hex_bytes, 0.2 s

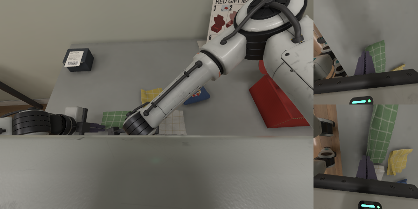R -37 530 160, 1 96 27, 3 -27 96, 2. L -241 530 165, 20 94 26, 3 -27 96, 2. Base. Head 0 62. Camera 564, 0 88 47, 100 0 0

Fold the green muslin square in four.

8037A38157E37FF801FF28087A181B7FF7E6802FFF800800800800800
